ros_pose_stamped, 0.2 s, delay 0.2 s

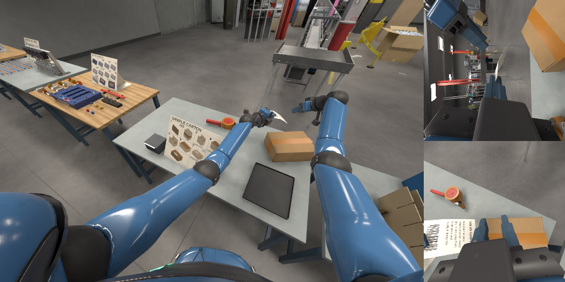R 848 -380 348, 67 22 -71, 31 -95 0, 28. L 792 -237 340, 68 -69 -25, -9 26 -96, 0. Base. Head 8 47. Camera 109 12 815, 68 9 -73, 13 -99 0
right_pose: {position: {x: 0.8476, y: -0.3798, z: 0.3480}, orientation: {x: -0.912, y: -0.148, z: -0.377, w: 0.060}}
right_gripper: {position: 0.0283}
left_pose: {position: {x: 0.7920, y: -0.2373, z: 0.3401}, orientation: {x: -0.255, y: 0.747, z: -0.554, w: 0.264}}
left_gripper: {position: 0.0002}
base: {forward: 0.0000, left: 0.0000, turn_left: 0.000}
head: {pan: 0.135, tilt: 0.819}

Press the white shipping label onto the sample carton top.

right_pose: {position: {x: 0.8480, y: -0.3808, z: 0.3473}, orientation: {x: -0.912, y: -0.148, z: -0.377, w: 0.061}}
left_pose: {position: {x: 0.7924, y: -0.2382, z: 0.3395}, orientation: {x: -0.255, y: 0.748, z: -0.554, w: 0.264}}
left_gripper: {position: 0.0000}
base: {forward: 0.0481, left: -0.0158, turn_left: -0.056}
head: {pan: 0.133, tilt: 0.818}
